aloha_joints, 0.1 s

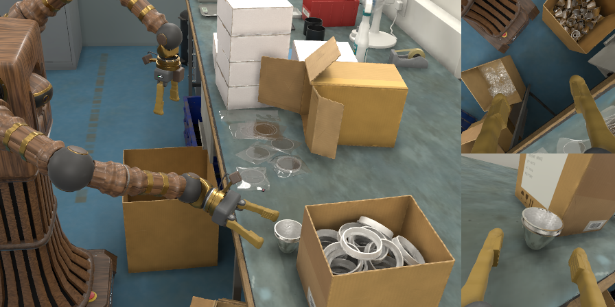R joints 85 45 67 73 3 56 113, 704 -459 42, 83 -51 -24, -52 -86 2, 92. L joints 134 -6 33 79 -21 -62 9, 491 30 123, -6 2 -100, 50 87 -1, 85. Torso joints 257. Camera 463 -1392 870, 13 83 -54, 99 -13 4
[2.334, -0.107, 0.568, 1.382, -0.375, -1.079, 0.155, 0.85, 1.478, 0.790, 1.173, 1.269, 0.044, 0.981, 1.972, 0.92, 0.257]

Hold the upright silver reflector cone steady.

[2.335, -0.107, 0.567, 1.383, -0.375, -1.078, 0.156, 0.85, 1.532, 0.869, 1.168, 1.487, 0.055, 1.116, 1.940, 0.92, 0.257]
